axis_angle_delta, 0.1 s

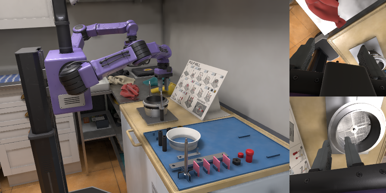R 558 52 158, -2 -1 -100, -99 -17 2, 30. L 470 381 292, 0 0 -100, 71 -71 0, 94. Base. Camera 64 -1195 567, 27 91 -32, 95 -30 -5

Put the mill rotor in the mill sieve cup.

right position: -1.2 -4.8 4.2; rotation: -0.28 -0.04 -0.96 7.7
left position: 0.0 -0.1 0.0
base: 0.0 0.0 0.0
